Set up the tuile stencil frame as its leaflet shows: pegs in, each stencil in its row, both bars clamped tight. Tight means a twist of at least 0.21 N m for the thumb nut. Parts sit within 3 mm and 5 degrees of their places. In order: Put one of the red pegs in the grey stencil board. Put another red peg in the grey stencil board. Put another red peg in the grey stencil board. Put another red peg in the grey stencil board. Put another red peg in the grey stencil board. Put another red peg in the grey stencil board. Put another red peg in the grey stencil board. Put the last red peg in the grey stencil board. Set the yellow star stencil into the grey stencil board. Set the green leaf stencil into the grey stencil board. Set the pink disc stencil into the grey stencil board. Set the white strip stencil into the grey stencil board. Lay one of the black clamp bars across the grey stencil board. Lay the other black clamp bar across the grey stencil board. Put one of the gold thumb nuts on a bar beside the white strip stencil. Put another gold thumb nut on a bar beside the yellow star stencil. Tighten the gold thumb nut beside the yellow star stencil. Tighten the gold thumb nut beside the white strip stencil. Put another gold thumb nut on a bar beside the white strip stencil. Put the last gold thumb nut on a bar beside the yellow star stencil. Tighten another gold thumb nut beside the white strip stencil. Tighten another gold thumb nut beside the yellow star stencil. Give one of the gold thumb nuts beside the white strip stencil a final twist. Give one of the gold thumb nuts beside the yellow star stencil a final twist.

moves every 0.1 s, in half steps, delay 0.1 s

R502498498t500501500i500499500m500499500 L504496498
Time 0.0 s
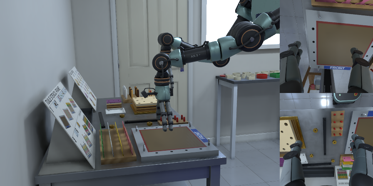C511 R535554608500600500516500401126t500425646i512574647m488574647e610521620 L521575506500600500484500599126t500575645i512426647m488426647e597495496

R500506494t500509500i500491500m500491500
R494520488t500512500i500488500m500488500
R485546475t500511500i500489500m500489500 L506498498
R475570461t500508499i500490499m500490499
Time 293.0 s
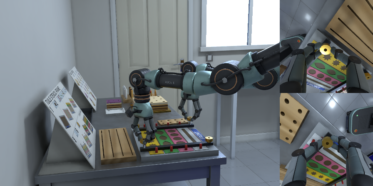C511 R558588562500600500578500437021t500481645i512519647m488519647e631539529 L501588496500600500432500573020t500519645i512481647m488481646e568525452

R504508498 L504508498
R504510498 L504508498
R502510498 L504508498
R502510500 L504508498
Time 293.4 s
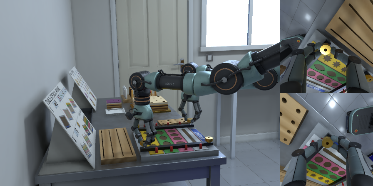C511 R558591562500600500578500437021t500481645i512519647m488519647e631540529 L501591496500600500432500573020t500519645i512481647m488481646e568524452

L504504498
R502500500 Lm500511496
hold
hold
R502500500500546500500 L504502500500546500500
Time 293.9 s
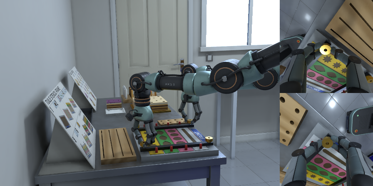C511 R558592562500600500578500437021t500482645i512519647m488519647e631539530 L501591496500600500432500573020t500519645i512481647m488482646e568524453

R504500500500592500500t500513495m500489496 L506502498500592500500
R504500500500612500500 L506502498500612500500
R504500500500614500500 L506502498500616500500t500485494m500511496
R504500500500614500500 L506502498500616500500
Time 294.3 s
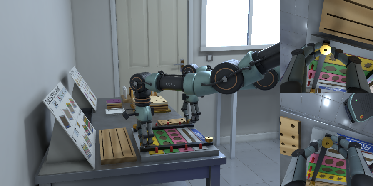C511 R559592562500600500536500407021t500481645i512519646m488519646e631540530 L501592496500600500476500597020t500519645i512481647m488482646e568524452

R504500500500614500500 L506502496500616500500i500513496
R504500498500614500500 L504502496500616500500
R504500498500616500500 L504502496500618500500
R504500498498614500500 L504502496498614500500
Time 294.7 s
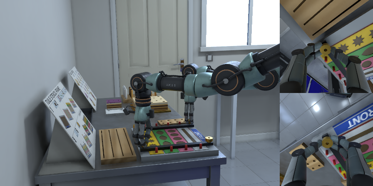C511 R559592562500600500455500411021t500481645i512519646m488519646e632540529 L501592496499600500556500583020t500519645i512481647m488482646e569525452

R504500498498616500500 L502502494498616500500
R502500498500614500500 L502502494500616500500
R502500498500616500500 L502502494500618498500
R502500498500614500500 L500502496500616500500
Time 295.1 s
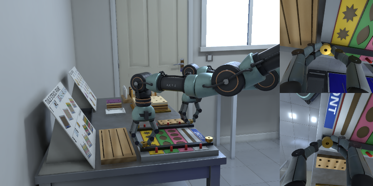C511 R559592562500600500404500472021t500481645i512519646m488519646e632540529 L502592495499600500599501515020t500519645i512481646m488482646e569526452

R502500498500616500500 L500502496500618500500
R500500498500616500500 L500502496500616500500
R500500498500616500500 L500502496498616500500
R500500498500614500500 L500502498498616500500
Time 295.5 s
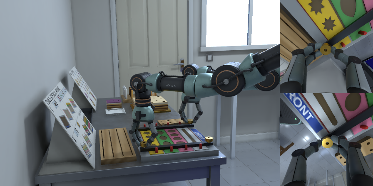C511 R559592561500600500414500552021t500481645i512519646m488519646e632540529 L501592495500600501578501438020t500519645i512481646m488482646e568526452

R500500498500614500500 L500502498500618500500
R500500498498616500500 L500502498500618500500
R500500500498614500500 L500502498500614500500
R500500500500616500500 L500502500498616500500
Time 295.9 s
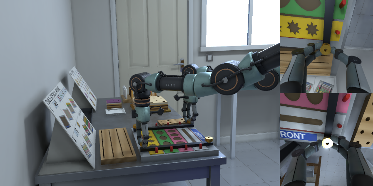C511 R559592561500600500480500598021t500481645i512519646m488519646e632540529 L501592495500600500506500400020t500519645i512481646m488482646e568525452

R500502500500616500500 L500502500500618500500
R500502500500614500500t500515494 L500500500500614502500
R500500500500614500500 L502502500500614502500
R500500502500614500500 L502502502500616500500
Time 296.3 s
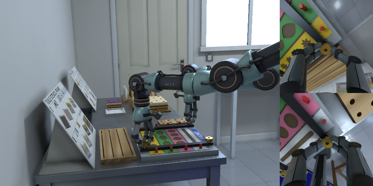C511 R558592561500600500559500581021t500481645i512519646m488519646e631540529 L501592495500600500431500428020t500519645i512481647m488482646e567523452

R500500502498614500500 L502502502500616500500
R502500502498614500500 L504502502500616500500
R502500502500608500500 L504502502500610502500
R502500500500570500500 L504502500500572500500t500484493i500513495m500512496
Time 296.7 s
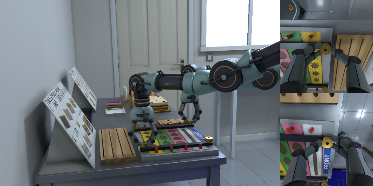C511 R558592562500600500599500512021t500481645i512519646m488519646e631539530 L501592496500600500400500501020t500519645i512481647m488482646e567523453

R502500500500528500500 L504502500500530500500
hold
Lt500483493i500515495m500513496
L504498498t500482492i500516494m500514495
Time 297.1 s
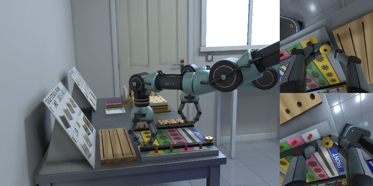C511 R558592562500600500598500481021t500481645i512519646m488519646e631539530 L501592496500600500406500533020t500518645i512481646m488482646e567522453

hold
Li500516495
Ri500487495m500489496
L504496498
hold
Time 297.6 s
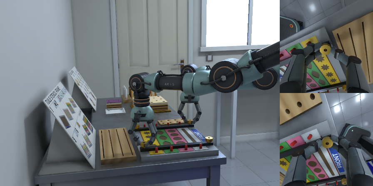C511 R558592562500600500598500481020t500481645i512519646m488519646e631539530 L501592496500600500406500533020t500518645i512481646m488482646e567523453

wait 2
Ri500488496m500489497 Lt500482493i500515495
R502500500500496502500t500507498i500494499m500495499 L504500500500496500500t500491497i500507498m500507498
R502500500500488502500t500499500i500500501m500501500 L504502500500488500500t500501500i500500501m500499500
R502498498500470500500t500498500i500501500m500501500 L504500498500472502500t500502500i500498500m500498500
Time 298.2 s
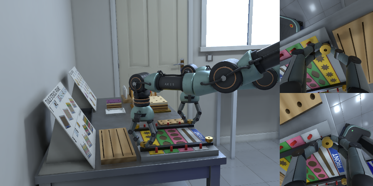C511 R558592562500600500598500482021t500481645i512519646m488519646e631539530 L501592496500600500405500532020t500518645i512481646m488482646e567523453

R502498498502450500500t500498500i500502500m500503500 L504498496500450502500t500503500i500497500m500497500
R502496498502420500500t500498500i500503499m500503500 L504496496500420500500t500503500m500497500
R504494498500396500500m500503500 L502492496502396500500i500498500m500498500
R504492498500384500500t500497500m500501500 L504492496502384500500i500498500
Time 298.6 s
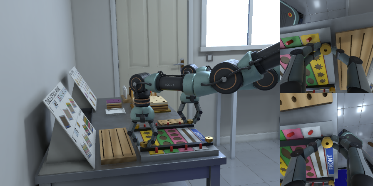C511 R558592562500600500598500517026t500478646i512521647m488522646e631540529 L501592496500600499400500497027t500522645i512478647m488478646e568524452

R504494498500380500500 L506496496500380500500t500501500m500499500
R504498498500382500500i500501500 L506496496500382500500t500501500
R504500498500382500500 L504498498500382500500t500502500
R504498498500382502500m500501500 L504498498500382500500
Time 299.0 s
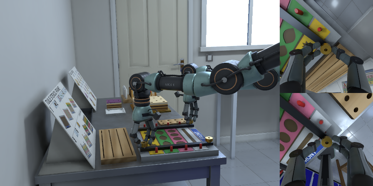C511 R559591562500600500552500585031t500476646i512523646m488523646e631540529 L501591495500600500436500423030t500524645i512476647m488477646e568525452

R502498498500380500500 L504496498500380500500m500499500
R502498500500382500500 L506496498500382502500
R504496500500380500500 L506498498500380500500
R504498500500380500500 L506498498500380500500
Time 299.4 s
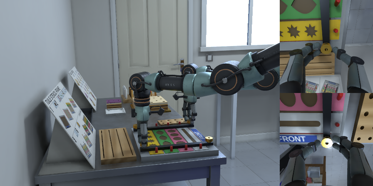C511 R559591561500600500471500596031t500475646i512524646m488524647e631540529 L501591495500600500515500401032t500525645i512476647m488476646e568525452

R504498500500380500500 L504496498500380500500
R502498500500382502500 L506498498500382500500
R504498500500382502500 L504498500500382502500
R504498500502380500500 L504496500500380502500
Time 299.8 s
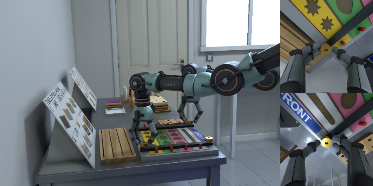C511 R559591562500600500409500541031t500475646i512524646m488524647e632540529 L501591495500600500584500446032t500525645i512476647m488476646e568525452

R502496502502380500500 L504496500500380500500
R502498500500382500500 L504496498502382500500
R502498500500380500500 L502498498500380500500
R502498500500382500500 L504500498500382500500
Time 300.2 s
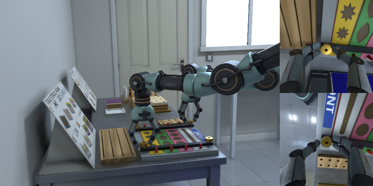C511 R559591562500600500410500457031t500475646i512524646m488524647e632540529 L501591496500600500596500530032t500525645i512476647m488476646e568525452

R500498500500380500500 L502496500500380502500
R502498500502380500500 L504496500500380502500
R502498500502382500500 L504496500500382500500
R502498498500382500500 L504498498500384500500
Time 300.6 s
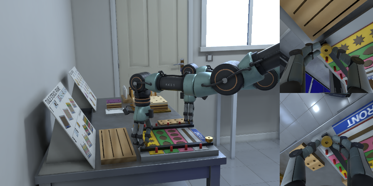C511 R559591562500600500473500404031t500475646i512524646m488524647e632540529 L501591496500600500540500592032t500525645i512476647m488476646e568525452

R500496498500382500500 L502498496500382500500
R502498498500380500500 L502496498500380502500
R502498498500390500500 L502496498500390502500
R502498500500430500500 L504496498500430500500
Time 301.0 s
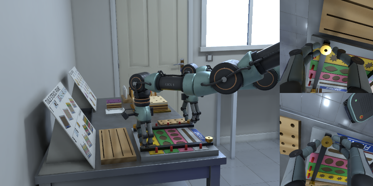C511 R558591562500600500555500416031t500475646i512524646m488524647e631540529 L501591496500600500458500591032t500525645i512476647m488476646e568524452

R502498500500470500500 L504496498500470500500
hold
L504498498
hold
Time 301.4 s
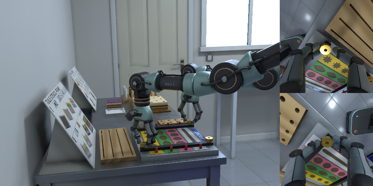C511 R558591562500600500578500438031t500475646i512524646m488524647e631539529 L501591496500600500431500573032t500525645i512476647m488476646e568524452

Rt500504500i500497500m500496500 Lt500497500i500505499m500503500
R504498498500504500500t500505500i500496500m500495500 L504496498500504500500t500496500m500504500
R504498498500512500500t500505500m500495500 L504496498500512500500i500505500
R502498498500530500500t500504500i500496500m500495500 L504496498500530500500t500496500i500504500m500504500
R502498500500552500500t500506498m500496499 L506498498500550500500t500501500i500500501m500500501
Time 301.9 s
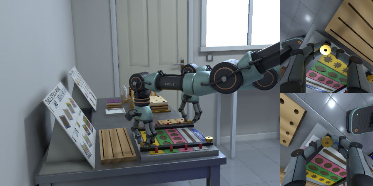C511 R559591562500600500574500433024t500479646i512521646m488520647e631540529 L501591496500600500436500577025t500521645i512480647m488479646e568524452

R504498500500580500500t500517493i500489496m500489496 L506498498500578500500t500492497i500506497m500506498
R504498500500602500500t500525488i500482493m500482493 L506498498500604500500t500481492i500515494m500515495
R504498498500616500500t500522490i500484494m500484494 L504496498500616500500t500472487i500521491m500521491
R504496498500620500500 L506496496500620500500t500475488
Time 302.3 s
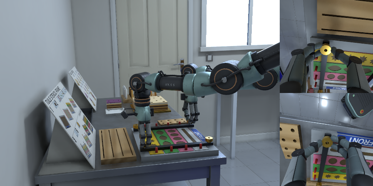C511 R559592562500600500522500402020t500482645i512519646m488518646e631540529 L501592496500600500492500600020t500519644i512482646m488481646e568524452

R504496498500618502500t500519492i500485495m500485495 L504496496500618500500t500475488i500520492m500521492
R504496496500618500500i500486495m500486495 L504496496500618500500m500520492
R504496496500620500500t500518492 L504496496500620500500t500476489i500519493m500519493
R502496496500620500500 L504496496500620500500t500477490i500518494
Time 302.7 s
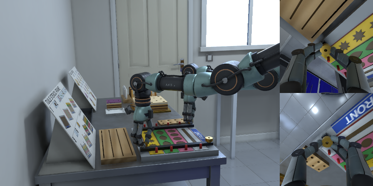C511 R559592562500600500440500420020t500482645i512519646m488518646e632540529 L501592496500600500570501571019t500518644i512483646m488482646e568525452

R502496496500618500500 L502496496500618500500i500517494m500518493
R502496496500618500500 L502496496500618500500t500478490
R500496496500618500500t500518493i500487496 L502496496500618498500t500479491i500516494m500517494
R500496496500620500500m500487496 L502496496500620498500m500516494
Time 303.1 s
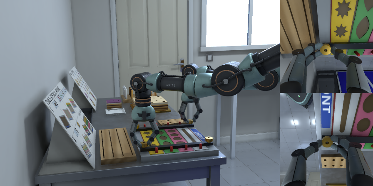C511 R559592562500600500400500492020t500482645i512519646m488518646e632540529 L502592496499600500600501494020t500519644i512483646m488482646e569526452

R500496498500618502500 L502496496500618500500t500480491i500515494
R500496498500622502500t500518493 L502496496502620500500m500515494
R500498498500620500500 L502496496500618500500t500481492i500514495
R498498498500618500500t500516494i500489496m500489496 L500496498500618500500
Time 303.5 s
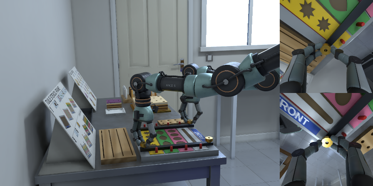C511 R559592562500600500429500570020t500481645i512519646m488518646e632541529 L501592495500600500561500421020t500519645i512482646m488482646e569526452

R500496500500618500500 L500496498500620500500
R500498500500618500500t500515494i500490496 L502496498500618500500m500514495
R500498500500620500500m500490496 L502496498500620500500
R500498500500620502500i500490497 L502496498500620500500
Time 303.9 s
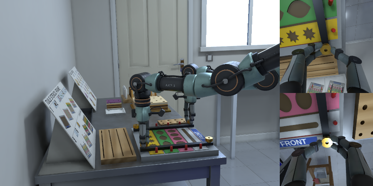C511 R559592561500600500507500600020t500481645i512518646m488518646e632540529 L501592495500600500480500402020t500519645i512482646m488482646e568525452

R500498500500616502500 L502496500500616500500
R500496502500620500500m500489496 L502496500500620502500
R500498502500622500500t500516494i500488496m500488496 L502496500500622502500
R502498502500622500500 L502496500500620500500
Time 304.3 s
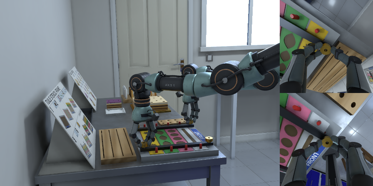C511 R558592561500600500579500561020t500481645i512519646m488518646e631540529 L501592495500600500413500450020t500519645i512482646m488482646e568525452

R502498502500618500500 L504496500498618500500
R502498502500610500500t500515494 L504496500500612500500
R504498502500572500500 L504496500500572500500
R504498500500530500500 L504496498500530500500
